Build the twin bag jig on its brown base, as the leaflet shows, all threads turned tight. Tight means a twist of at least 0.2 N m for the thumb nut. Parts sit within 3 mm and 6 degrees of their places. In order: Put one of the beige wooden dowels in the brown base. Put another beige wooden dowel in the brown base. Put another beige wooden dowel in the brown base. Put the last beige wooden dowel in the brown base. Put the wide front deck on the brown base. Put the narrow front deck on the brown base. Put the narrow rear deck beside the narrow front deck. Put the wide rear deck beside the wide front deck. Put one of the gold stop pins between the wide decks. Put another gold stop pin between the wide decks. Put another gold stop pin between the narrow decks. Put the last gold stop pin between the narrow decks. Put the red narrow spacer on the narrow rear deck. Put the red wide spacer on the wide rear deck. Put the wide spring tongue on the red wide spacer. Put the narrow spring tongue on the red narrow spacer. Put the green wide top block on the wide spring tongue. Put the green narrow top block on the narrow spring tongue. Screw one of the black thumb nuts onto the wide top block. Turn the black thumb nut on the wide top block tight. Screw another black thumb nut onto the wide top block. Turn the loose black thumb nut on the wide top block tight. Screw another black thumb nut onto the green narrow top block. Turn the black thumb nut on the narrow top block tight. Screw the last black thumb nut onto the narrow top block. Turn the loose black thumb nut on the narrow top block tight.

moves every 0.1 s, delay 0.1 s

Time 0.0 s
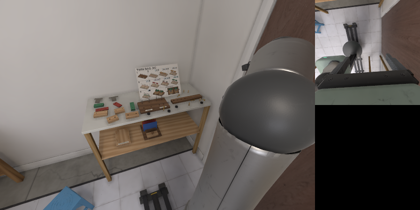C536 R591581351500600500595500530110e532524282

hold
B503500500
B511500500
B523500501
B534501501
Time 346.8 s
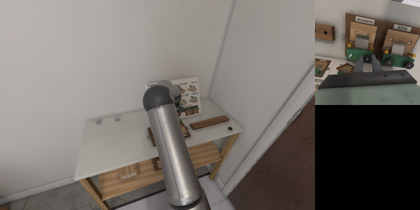C536 R525651412500600501415500447024e500555334

R500500500500506500500
R500500500500511500500
R500500500500512500500
R500500500500513500500
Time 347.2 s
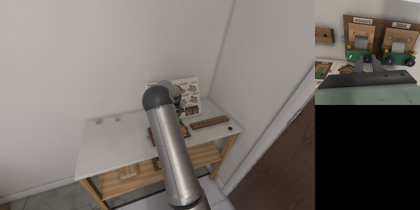C536 R525651412500600500410500456024e499556334

R500500500500509500500
hold
hold
R500500500500501500512
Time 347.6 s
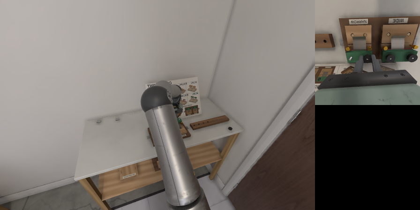C536 R525651412500600501407500464024e498556334

hold
hold
hold
R500497500
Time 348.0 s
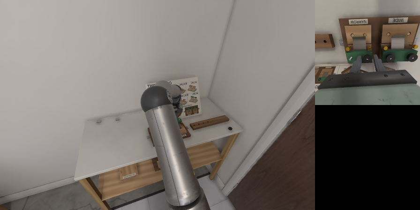C536 R525651412500600501406500465036e498556334

R500490500
R505485499500499500500
R512484499500496500500
R523490499499491500500
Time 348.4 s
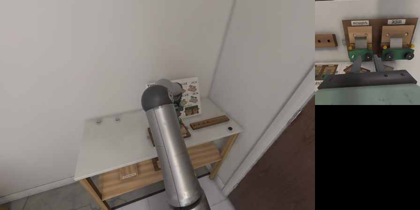C536 R529645412500600500408500461036e500554332

R536499499499486500500e517500507
R544505499500483500500
R547507498500482500500
R547507497500482500500
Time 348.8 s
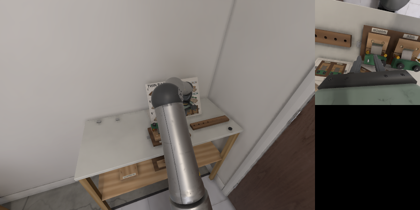C536 R549647411500600500421500438036e510554336

R546508498500482500500
R546508498500483500500
R547507498500483500500
R547506498500482500506
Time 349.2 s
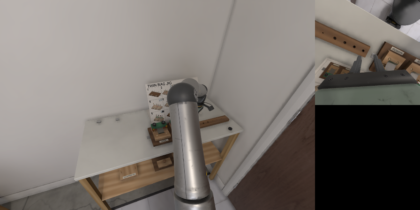C536 R570650410500600500441500419036e523556340

R546507498500482500500
R547508498500483500500
R547507498501483500500
R546507498501482500500
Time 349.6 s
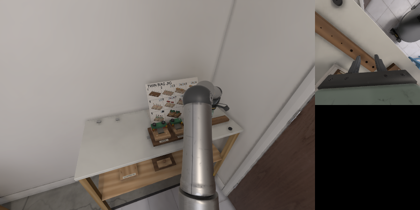C536 R591654409500600500465500406042e537561342

R546507498500482500500
R546507498500482500500
R547507498500482500500
R547507498500483500500
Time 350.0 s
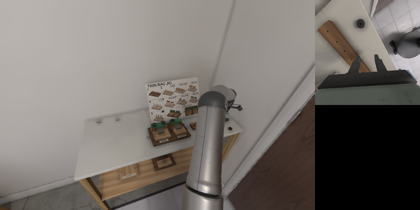C536 R612657408500600500493500400042e553569344

R546508498500483500500
R541507498501485499500
R531505499501488500500
R519503499500492500500
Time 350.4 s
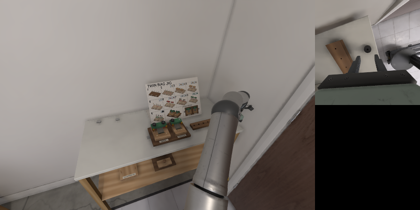C536 R628659407500600500514500401042e566578344

R508502500
R501500501
hold
hold
R500504500
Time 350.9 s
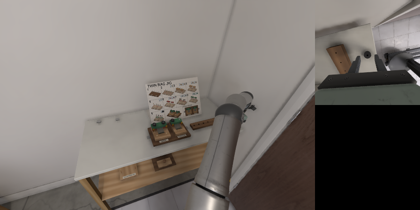C536 R629660407500600500515500401042e568580343

R500510500
R500515500
R500517500
R500513500
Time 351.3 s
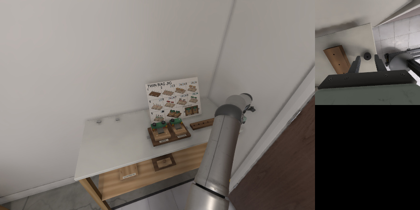C536 R629665407500600500515500401042e568582344

R500507500
R500503500
hold
hold
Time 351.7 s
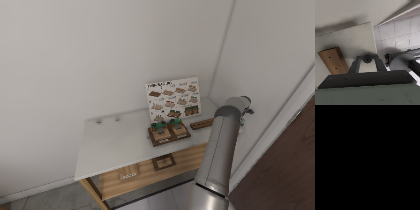C536 R629667407500600500515500401042e569583345

R500500500500500500472
hold
hold
hold
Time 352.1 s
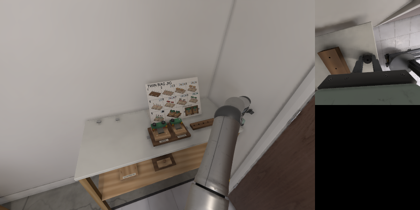C536 R629667407500600500515500401024e569583345

hold
hold
R499491500
R496480500500498500500
R488468501500493500500
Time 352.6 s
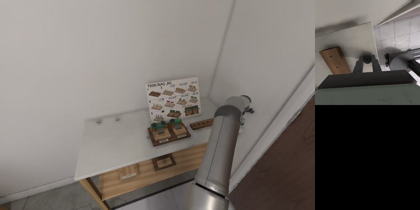C536 R628663407500600500517500401024e568581344

R479461502500488500500
R468462503500483500500
R459470504500478500500
R452478505500475500500
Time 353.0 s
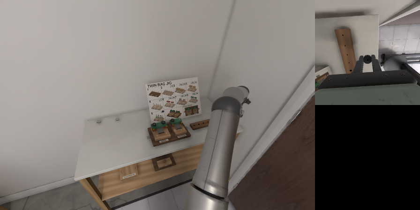C536 R615648409500600501541501409024e558567341

R449485504499473500500
R448491505499472500500
R447496506500471500500
R446499505500471501500
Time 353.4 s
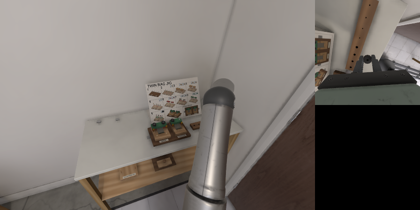C536 R591643411501600501576500435024e547557337

R446500505500471501500
R447500505500471500500
R447499505500471500500
R447499505500471500500
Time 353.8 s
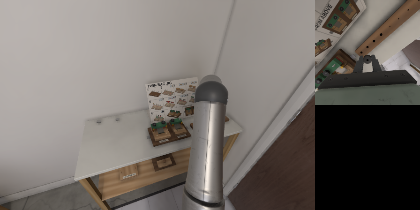C536 R567643413500600501597500475024e538551334

R446500505500471500500
R446500505500472500500
R451501504499474500500
R464503503500480500500
